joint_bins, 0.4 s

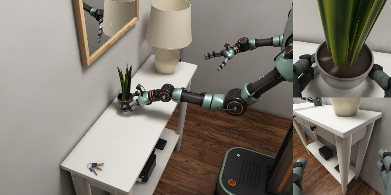R joints -19 42 89 121 -43 -8, 461 -323 -1, 65 66 -38, 72 -70 2, 126, tips 0 -75 146, 12 74 147, -12 74 147. L joints 29 5 60 -4 -27 100, 772 310 40, 88 11 -47, 12 -99 0, 75, tips 0 49 146, 12 -45 147, -12 -42 146. Torso joints 705. Camera 246 1297 984, 30 -71 -63, -92 -40 2

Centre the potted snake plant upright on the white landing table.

128 128 128 128 128 128 255 128 128 128 128 128 128 128 128 128 128 128 130 128 127 128 114 128 113 126 128 139 126 128 140 126 128
